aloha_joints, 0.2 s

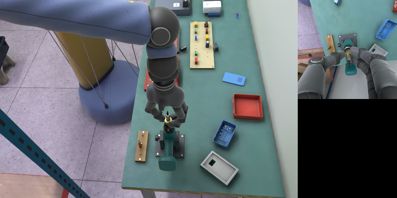R joints 107 46 -119 85 -75 13 108, 848 -438 982, -1 0 -100, 94 33 -1, 12, tips 0 -18 176, 15 16 177, -15 18 178. Torso joints 738. Base. Camera 1122 -799 1712, -41 43 -80, 81 57 -10
[1.863, 0.808, -2.071, 1.481, -1.307, 0.228, 1.883, 0.08, 0.000, -0.018, 0.176, 0.015, 0.016, 0.177, -0.015, 0.018, 0.178, 0.738, 0.000, 0.000, 0.000]

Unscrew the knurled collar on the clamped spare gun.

[1.892, 0.800, -2.126, 1.488, -1.268, 0.245, 1.476, 0.00, 0.000, -0.004, 0.171, 0.015, 0.009, 0.175, -0.015, 0.008, 0.174, 0.739, 0.000, 0.000, 0.000]
